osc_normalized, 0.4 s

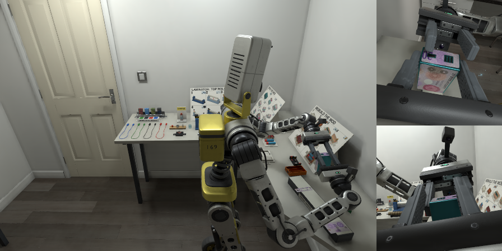R 419 -73 301, -6 92 38, 99 2 12, 42. L 431 -55 277, 4 -91 -42, -100 0 -9, 54. Base. Camera -112 -899 868, -6 89 -45, 100 4 -4

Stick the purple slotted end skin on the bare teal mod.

[-0.001, 0.010, 0.004, -0.306, 0.052, -0.035, 0.23, 0.000, 0.000, 0.000, 0.000, 0.000, 0.000, 0.21, 0.000, 0.000, 0.000]
